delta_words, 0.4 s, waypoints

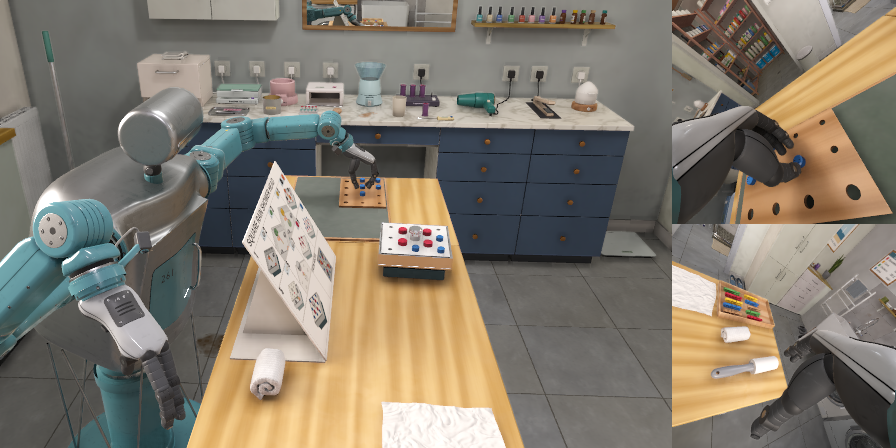R -229 515 573, 0 100 0, 71 0 -71, 96, tips 15 -12 123, 21 106 124, 4 106 125. L 91 705 1723, 0 100 0, -96 0 -27, 22, tips 16 -28 124, 24 -66 125, 7 -65 125. Base. Camera 1588, 0 44 90, 100 -1 0

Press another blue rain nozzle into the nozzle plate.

R right 0 L down 13 near 1 open 1t500500500i500500500m500500500
